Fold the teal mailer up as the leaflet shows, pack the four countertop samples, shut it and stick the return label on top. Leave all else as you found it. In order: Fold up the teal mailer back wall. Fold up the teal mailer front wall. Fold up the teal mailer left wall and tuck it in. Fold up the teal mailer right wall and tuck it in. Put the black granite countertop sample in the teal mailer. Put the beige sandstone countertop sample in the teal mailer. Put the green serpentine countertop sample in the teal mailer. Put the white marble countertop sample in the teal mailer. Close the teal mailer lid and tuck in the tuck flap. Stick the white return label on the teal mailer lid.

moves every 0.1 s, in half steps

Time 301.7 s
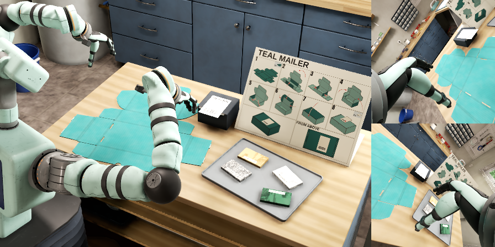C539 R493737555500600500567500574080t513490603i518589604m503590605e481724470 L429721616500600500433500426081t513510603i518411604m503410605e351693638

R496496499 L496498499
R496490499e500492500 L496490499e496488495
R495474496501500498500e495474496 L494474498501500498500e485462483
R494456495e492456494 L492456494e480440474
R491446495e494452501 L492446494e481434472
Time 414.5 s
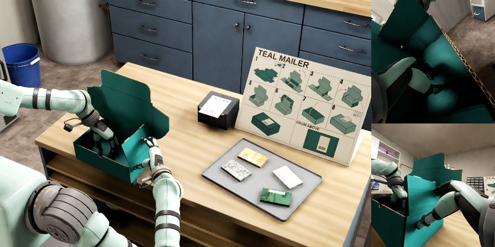C539 R460774557438547563526437573080t512493604i517586605m503586605e480779441 L428792582495600501405495531024t513479605i518443605m503442605e338734582

R484500513471484472500 Li500486501
R486502512466488475500i501498501m501500501
R489506513462492477500i500499500
R492508514461496478500t501500500
R493510513462500480500
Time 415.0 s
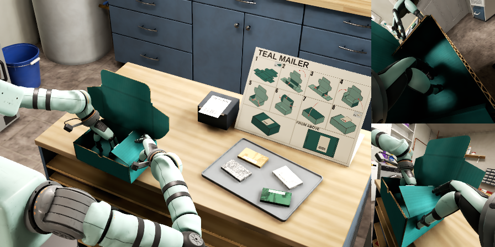C539 R457776559447576537506460591079t512493604i518583606m504586605e497758451 L428792582495600501405495531024t513479605i518442605m503442605e338734582

R495512512461504483500i500503499
R497516511459506484500
R499518510459508484500m498499501 Li501486502m501500501
R499522507461508483500
R499526507464506483500t501502501m497498501
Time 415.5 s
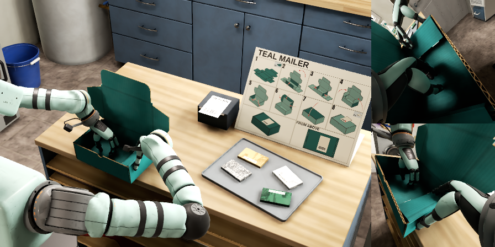C539 R457781560462592508508494600080t512492604i518583606m505588605e500749465 L428792582495600501405495531025t513479605i518442605m504442605e338734582

R500518504475504488500m497497500
Rm497496500
Rt501507502i500502499m499500500 Li500487502
Rt501515503i499496501m500497501
R498500501500498500500t501524503i499490502m500494501
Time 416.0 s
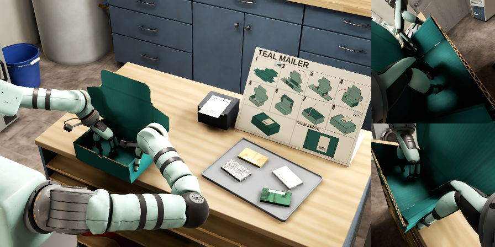C539 R457783560467594499509504599077t511494605i518581607m504587605e499746470 L428792582495600501405495531024t513479605i518442606m504442606e338734582

R496502500499490494500t502532502i499485502m500489501
R493504499497482490500t503530500i500486501 Li501486501m499500500
R491506500496478489500m499490500
R489506501497476486500t505521498i500495500
R488506502498474488500t506519497i500497499m499493500
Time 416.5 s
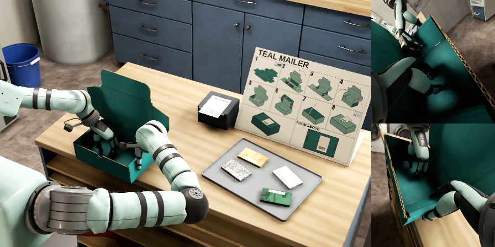C539 R457784559478597492493507599046t508513607i517564608m504580606e499745473 L428792582495600501405495531024t513479605i517443606m503443605e338734582

R488506502497470490500t507526491i500488495m500484498
R490506503498468492500t507526491m500485498 Lm500499500
R489506506500466491500t507530490i500488495m500484498 Li502485501
R489506506500464491500t507534488i500489496m500484498
R489506506501464493500t506533488m500488498 Lm500499500
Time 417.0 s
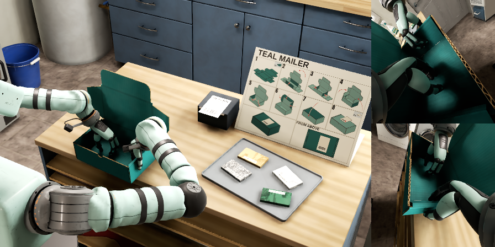C539 R456786558491598484464512593027t510518604i517551603m504564604e498743477 L428792582495600502405494531023t513479605i517443605m503443605e338734582

R492508507501464493500t505533488i500494498m500491499
R494508506502462492500 Li502484501
R496510505502462492500t504531489i500493497m500491498
R497510504503462494500
R499512503503462494500
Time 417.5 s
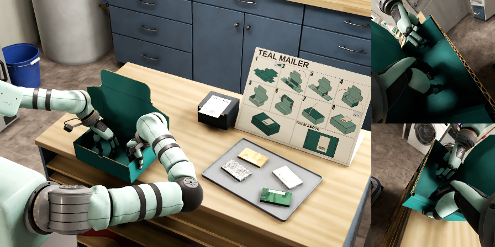C539 R456786558504599485438514577023t514519604i518551603m504559604e496743481 L428792582495600502405495530025t513479605i518441605m503442605e338734582

R499512503503464494500m500494498 Li502487502
R501512502504470495500t500529489 Li502488502
R504514500504476498500
R506516499502480499500 Li501489502m500501500
R508516498499486498500 Li501490502
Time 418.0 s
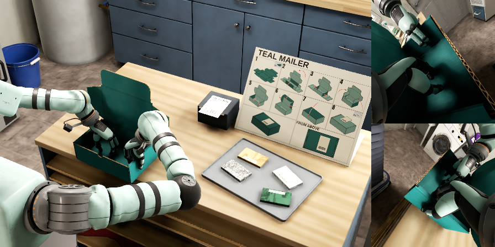C539 R457787558512599491419515557020t519522604i518553603m504556604e495744483 L428792582495600501405495530026t513479605i518440605m503442605e338734582

R506516499500492500500
R506516499500496500500 Li501491501
Li501492501
hold
Li501493501
R506514499503500505500
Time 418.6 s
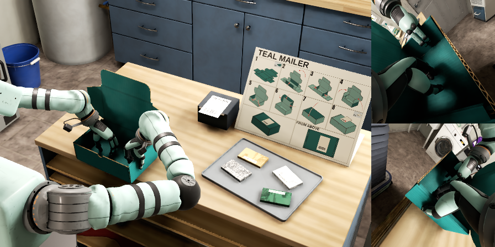C539 R457787558512599491417515554020t520523603i518555603m504557604e495744483 L428792582495600501405495530025t513479605i518440606m503442605e338734582

R508512498506500511500
R510508497508498514500 Li501494501
R508506498509498513500
R506504499509500513500t496522491i499486496 Li501494501
R506500499509500513500
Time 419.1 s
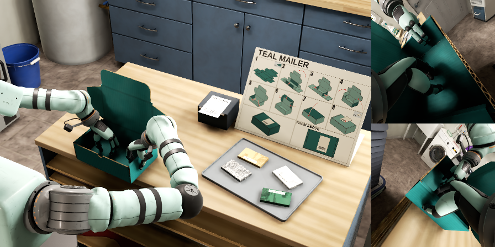C539 R458786557502600498416503554017t520527603i518556604m504558604e496747478 L428792582495600501405495531025t513479605i518441605m503442605e338734582

R506498499510500515500t496520492m500493497
R506496499510500515500
R506494499510500515500t496521492i500480494m500490497 Li501494502
R506492499509502513500
R505492502507502508500i500479492
